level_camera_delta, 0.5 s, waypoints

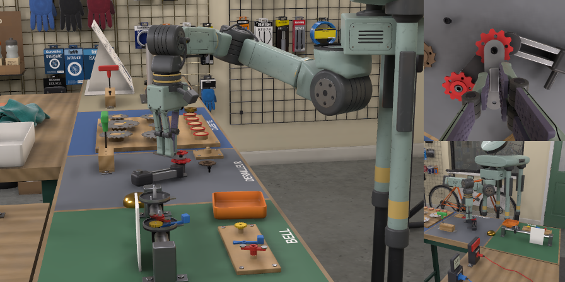R -104 389 1584, 0 100 0, -65 0 -76, 12. Base. Camera 452, 0 23 97, 100 1 0

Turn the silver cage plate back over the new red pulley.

R520498512500573500498 B499500500
